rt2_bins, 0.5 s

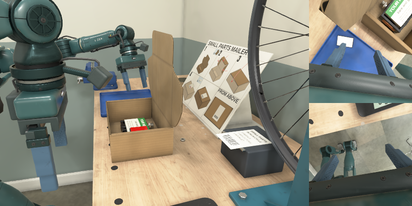R 351 -327 159, 0 0 -100, 0 -100 0, 110. L 571 199 109, 14 -33 -93, -91 -41 0, 66. Base. Camera 431 -673 373, 22 91 -36, 97 -24 0

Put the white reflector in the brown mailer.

0 128 128 128 128 128 128 0 159 138 119 124 126 132 101 128 128 128
